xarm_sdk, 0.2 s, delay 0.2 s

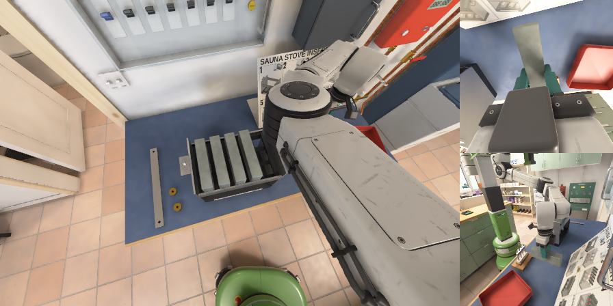R 887 -148 146, 0 1 -100, 29 -96 -1, 34. Camera 502 196 650, 41 1 -91, 3 -100 0
arm.set_servo_cartesian([887.1, -148.1, 146.1, -179.6, 0.1, 17.0])
arm.set_gripper_position(305)

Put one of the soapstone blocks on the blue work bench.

arm.set_servo_cartesian([888.8, -149.4, 67.9, -179.6, -0.1, 16.9])
arm.set_gripper_position(196)
